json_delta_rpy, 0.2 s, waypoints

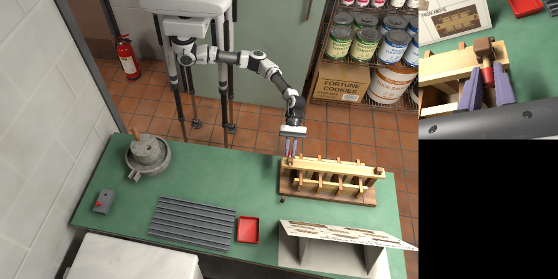R 682 571 148, 84 4 -54, 4 -100 0, 17. Base. Camera 1456 457 1321, -55 -17 -82, -22 97 -6

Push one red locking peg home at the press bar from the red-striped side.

{"arm": {"position": {"x": 8.5, "y": -0.1, "z": 0.0}, "rotation": {"roll": 0.1, "pitch": 0.0, "yaw": 0.1}, "grip": 0.00}, "base": {"forward": 0.1, "left": 0.2, "turn_left": 0.0}}
